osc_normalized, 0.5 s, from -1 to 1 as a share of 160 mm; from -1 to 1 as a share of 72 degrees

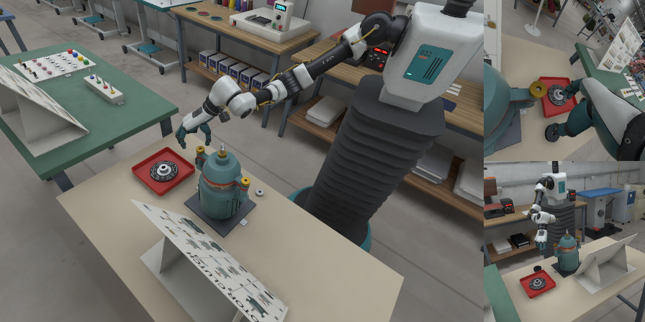R 498 -584 181, 0 0 -100, 63 -77 0, 65, tips 15 7 124, 24 87 125, 6 87 126, -10 40 65, -22 39 59. Base. Camera 1012 -171 770, -64 -28 -71, -48 87 8

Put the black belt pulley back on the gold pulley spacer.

[-0.402, -0.149, -0.627, 0.003, 0.003, -0.276, -0.35, 0.000, 0.000, 0.000, 0.000, 0.000, 0.000, 0.000, 0.000, 0.000, 0.000, 0.000, 0.000, 0.000, 0.000, 0.000, 0.000, 0.000, 0.000]
